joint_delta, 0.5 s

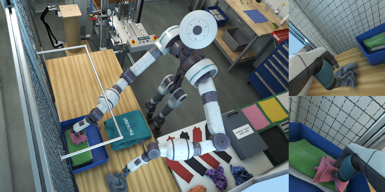R joints 55 -1 -40 54 -4 -60 47, 914 46 86, 16 -2 -99, 98 -12 16, 7, tips 22 40 154, 29 67 155, 6 67 155. L joints 54 70 -60 100 41 -49 52, 707 487 190, 14 2 -99, -98 -17 -14, 40, tips 21 -28 153, 30 -88 155, 6 -88 154. Torso joints 568. Base. Camera 1042 704 1669, -41 -39 -82, -85 49 19

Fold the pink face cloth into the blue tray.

R506495504480505507501493t503537485i499477490m501488494 L500500500500500500499501t500501500i500500500m500500500 B500500500
